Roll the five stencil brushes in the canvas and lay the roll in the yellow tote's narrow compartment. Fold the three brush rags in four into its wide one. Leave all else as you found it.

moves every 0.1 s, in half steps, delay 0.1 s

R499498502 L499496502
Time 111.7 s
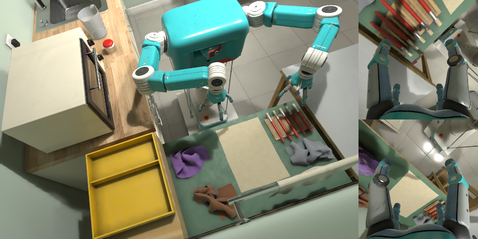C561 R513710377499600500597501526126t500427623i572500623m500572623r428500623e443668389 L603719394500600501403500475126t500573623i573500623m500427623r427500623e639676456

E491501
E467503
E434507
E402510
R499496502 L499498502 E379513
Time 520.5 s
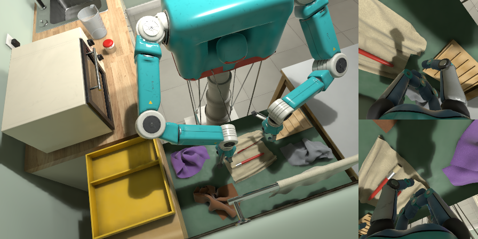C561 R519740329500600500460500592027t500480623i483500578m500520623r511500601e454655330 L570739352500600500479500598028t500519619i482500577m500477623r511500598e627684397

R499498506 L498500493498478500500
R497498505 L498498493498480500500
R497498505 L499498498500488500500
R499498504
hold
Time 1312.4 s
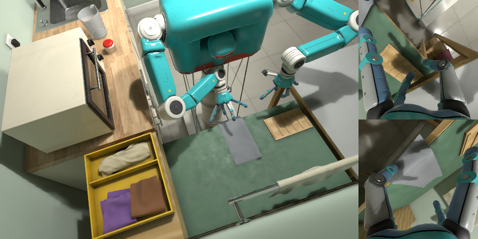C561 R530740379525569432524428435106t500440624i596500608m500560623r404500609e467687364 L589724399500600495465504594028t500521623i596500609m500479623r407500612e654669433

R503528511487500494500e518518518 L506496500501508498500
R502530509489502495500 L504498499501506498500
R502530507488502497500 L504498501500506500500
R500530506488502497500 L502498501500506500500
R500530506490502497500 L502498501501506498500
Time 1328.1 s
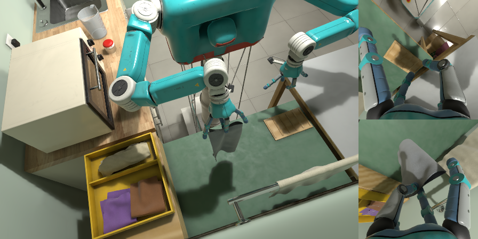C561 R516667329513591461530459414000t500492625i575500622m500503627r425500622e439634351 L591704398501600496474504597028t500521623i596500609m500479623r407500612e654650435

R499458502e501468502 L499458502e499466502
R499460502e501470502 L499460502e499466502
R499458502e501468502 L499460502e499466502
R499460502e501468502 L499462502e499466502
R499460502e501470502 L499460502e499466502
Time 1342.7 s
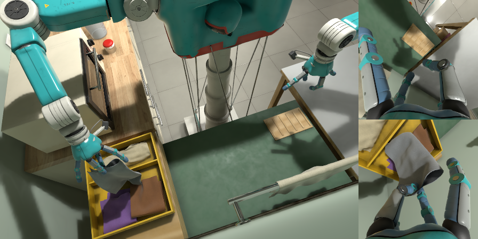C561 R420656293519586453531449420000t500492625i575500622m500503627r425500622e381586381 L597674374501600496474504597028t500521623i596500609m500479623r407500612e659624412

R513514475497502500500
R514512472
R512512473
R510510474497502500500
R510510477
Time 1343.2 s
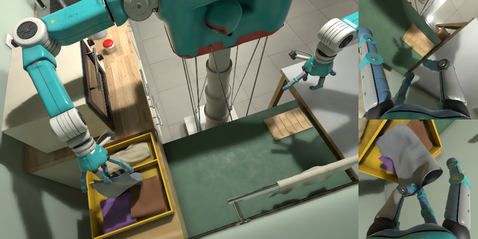C561 R423659286518585451530448420000t500492625i575500622m500503627r425500622e383598376 L597674374501600496474504597028t500521623i596500609m500479623r407500612e659624412

R510510480
R507510479499502498500
R505510481
R505506484
R504502492498500501500
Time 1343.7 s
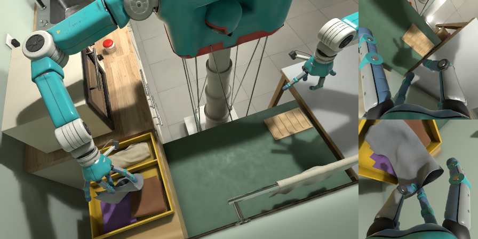C561 R425663280518585451529447420000t500492625i575500622m500503627r425500622e385605371 L597674374501600496474504597028t500521623i596500609m500479623r407500612e659624412

hold
R501498502
hold
hold
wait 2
R501500494
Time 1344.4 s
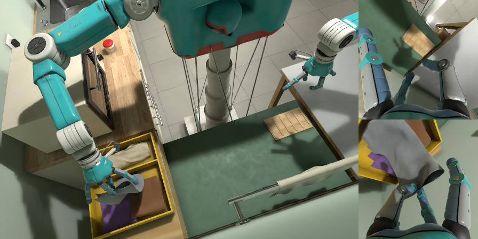C561 R425663279518585450529447420000t500492625i575500622m500503627r425500622e385605371 L597674374501600496474504597028t500521623i596500609m500479623r407500612e659624412

R502506486
R504510482
R504512482
R502512480497500500500
R504514479
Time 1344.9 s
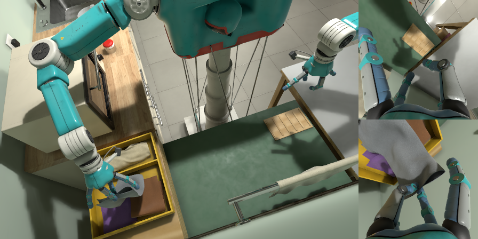C561 R426666275518585450529447421000t500492625i575500622m500503627r425500622e388610367 L597674374501600496474504597028t500521623i596500609m500479623r407500612e659624412

R504516479
R504518479
R503518478
R504518479
R504518482
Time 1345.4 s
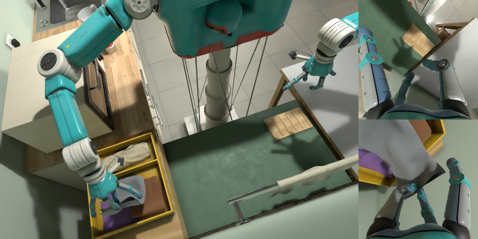C561 R427671268519584449529446421000t500492625i575500622m500503627r425500622e393616362 L597674374501600496474504597028t500521623i596500609m500479623r407500612e659624412

R503518485
R503516488
R503514488
R501512489
R501512492
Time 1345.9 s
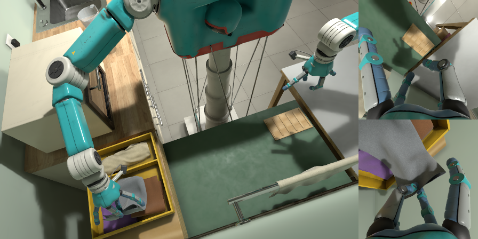C561 R428677264519584449529446421000t500492625i575500622m500503627r425500622e397620359 L597674374501600496474504597028t500521623i596500609m500479623r407500612e659624412

hold
R500500500
hold
hold
hold
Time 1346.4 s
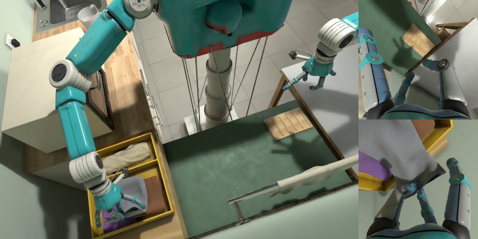C561 R428678263518584449529446421000t500492625i575500622m500503627r425500622e398620358 L597674374501600496474504597028t500521623i596500609m500479623r407500612e659624412

hold
hold
hold
hold
Re496480495
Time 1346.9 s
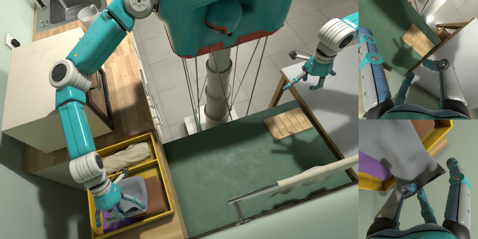C561 R428678263518584449529446421000t500492625i575500622m500503627r425500622e398620358 L597674374501600496474504597028t500521623i596500609m500479623r407500612e659624412

Re494466489
Re494464489
Re497468490
R501496502499500498500e498468491
Re500468490
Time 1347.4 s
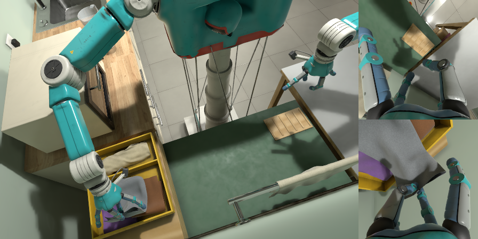C561 R428678263518584449529446421000t500492625i575500622m500503627r425500622e396611356 L597674374501600496474504597028t500521623i596500609m500479623r407500612e659624412

hold
R498496501
hold
hold
hold
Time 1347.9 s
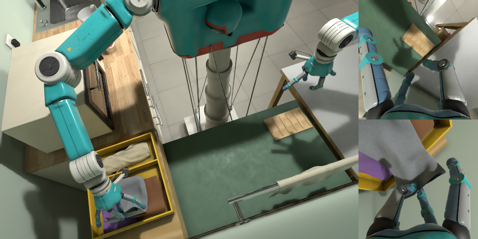C561 R428678263519584449529445421000t500492625i575500622m500503627r425500622e396609355 L597674374501600497474504597028t500521623i596500609m500479623r407500612e659624412

hold
hold
hold
R500506503
R498512504501500502500
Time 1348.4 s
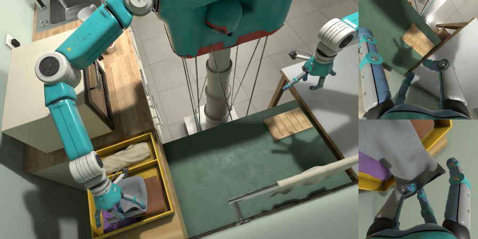C561 R428678263519584449529445421000t500492625i575500622m500503627r425500622e397609355 L597674374501600496474504597028t500521623i596500609m500479623r407500612e659624412

R498512507504500502500
R497508510
R497504515
R495500519
R492500526501500502500
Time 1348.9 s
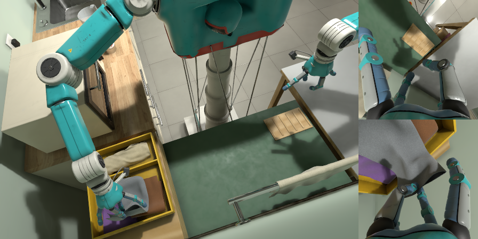C561 R427681266518585450529447420000t500492625i575500622m500503627r425500622e396609356 L597674374501600497474504597028t500521623i596500609m500479623r407500612e659624412

R492500532503500500500
R491500535503500500500
R491502535503502500500
R491506535
R491510535503500500500
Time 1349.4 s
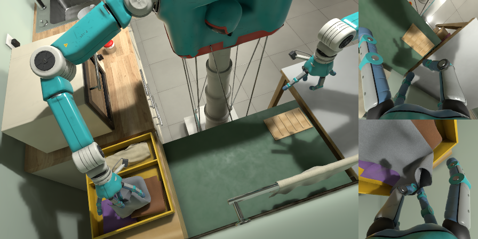C561 R425683274517586452529449419000t500492625i575500622m500503627r425500622e391606362 L597674374501600497474504597028t500521623i596500609m500479623r407500612e659624412

R490512533504502502500
R492512532504502502500
R492512532
R492514529503500500500e493488508
R491516527e495494506
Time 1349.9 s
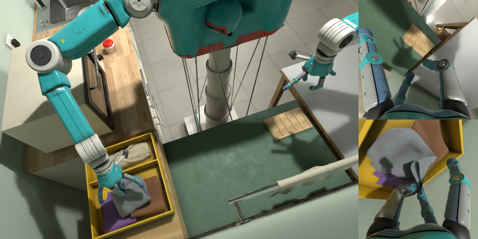C561 R423687283516588454529452417000t500492625i575500622m500503627r425500622e388604365 L597674374501600497474504597028t500521623i596500609m500479623r407500612e659624412

R492514526503500500500
R494514525504500502500
R493514521504500502500
R495514516
R497512515503500500500
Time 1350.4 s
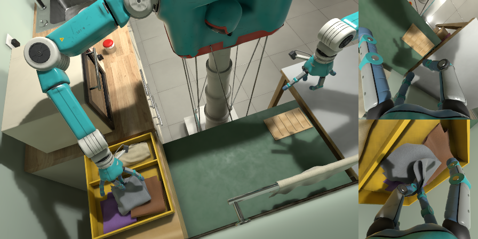C561 R421691289515589457529455416000t500492625i575500622m500503627r425500622e387604367 L597674374501600496474504597028t500521623i596500609m500479623r407500612e659624412

R497510512
R496508511
R497508510
R499506508501500502500
R499502506
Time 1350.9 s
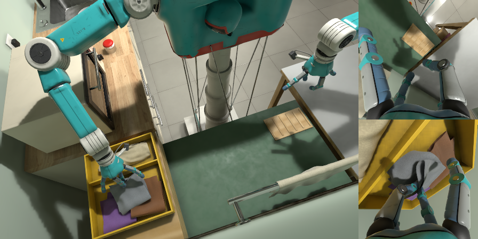C561 R420695292514590458529456415000t500492625i575500622m500503627r425500622e387605368 L597674374501600496474504597028t500521623i596500609m500479623r407500612e659624412

hold
hold
R501502504500504500500
R501504507500506500500
R502506509500508500500
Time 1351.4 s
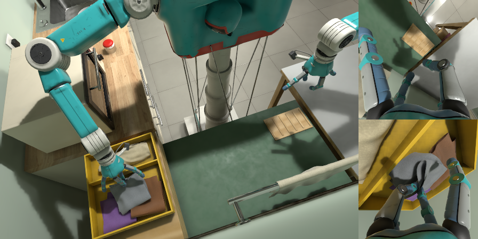C561 R420696293513590458528456415000t500492625i575500622m500503627r425500622e387606368 L597674374501600496474504597028t500521623i596500609m500479623r407500612e659624412

R503506510500508500500
R504508512500508500500
R503510510500510500500
R502508509500508500500
R501504507500506500500
